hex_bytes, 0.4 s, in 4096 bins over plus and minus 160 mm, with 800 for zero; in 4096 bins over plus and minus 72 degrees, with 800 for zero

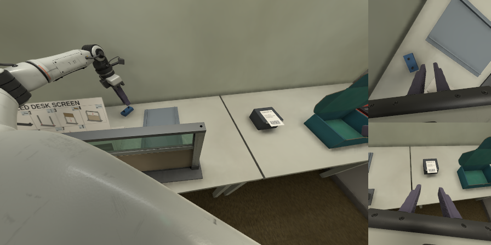R 450 224 160, 6 75 66, 100 0 -10, 49. L -326 455 533, 14 99 1, 77 -10 -63, 22. Base. Head 28 50. Camera 583, 0 77 64, 100 0 0

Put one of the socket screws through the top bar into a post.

8008008008008008009D96DF51EA4E86B757921D37800800800800800
